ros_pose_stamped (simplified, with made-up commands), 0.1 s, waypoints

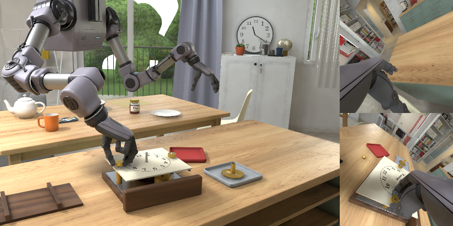R 487 -559 944, 0 0 -100, 81 59 0, 17, tips 15 31 124, 22 63 126, 5 61 125, -12 42 57, -28 39 51. L 550 280 1026, 0 0 -100, -100 0 0, 96, tips 15 12 123, 26 -105 124, 5 -106 125, -16 -106 122, -40 -102 103. Base. Camera 889 -1375 1301, -29 93 -23, 95 30 2
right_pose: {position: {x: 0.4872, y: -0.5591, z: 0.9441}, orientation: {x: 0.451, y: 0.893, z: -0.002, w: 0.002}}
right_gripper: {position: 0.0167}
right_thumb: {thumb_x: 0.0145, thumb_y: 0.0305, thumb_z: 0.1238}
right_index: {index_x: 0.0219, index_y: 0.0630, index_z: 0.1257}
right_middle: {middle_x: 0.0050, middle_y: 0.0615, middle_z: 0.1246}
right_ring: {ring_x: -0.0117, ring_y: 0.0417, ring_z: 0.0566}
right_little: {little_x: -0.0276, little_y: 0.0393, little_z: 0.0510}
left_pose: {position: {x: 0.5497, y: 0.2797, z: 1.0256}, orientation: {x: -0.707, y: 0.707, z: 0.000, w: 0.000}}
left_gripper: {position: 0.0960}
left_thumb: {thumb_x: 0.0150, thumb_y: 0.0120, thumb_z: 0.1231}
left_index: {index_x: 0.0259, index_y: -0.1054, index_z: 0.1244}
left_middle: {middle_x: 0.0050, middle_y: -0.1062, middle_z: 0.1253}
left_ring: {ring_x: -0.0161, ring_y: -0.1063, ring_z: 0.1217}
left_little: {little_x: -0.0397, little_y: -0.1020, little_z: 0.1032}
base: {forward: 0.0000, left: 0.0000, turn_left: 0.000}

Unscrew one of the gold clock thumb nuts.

right_pose: {position: {x: 0.4873, y: -0.5593, z: 0.9451}, orientation: {x: 0.277, y: 0.961, z: 0.000, w: 0.001}}
right_gripper: {position: 0.0031}
right_thumb: {thumb_x: 0.0170, thumb_y: 0.0510, thumb_z: 0.1165}
right_index: {index_x: 0.0209, index_y: 0.0480, index_z: 0.1206}
right_middle: {middle_x: 0.0050, middle_y: 0.0525, middle_z: 0.1207}
right_ring: {ring_x: -0.0116, ring_y: 0.0426, ring_z: 0.0557}
right_little: {little_x: -0.0273, little_y: 0.0394, little_z: 0.0509}
left_pose: {position: {x: 0.5495, y: 0.2798, z: 1.0260}, orientation: {x: -0.707, y: 0.707, z: 0.000, w: 0.000}}
base: {forward: 0.0000, left: -0.0001, turn_left: 0.001}
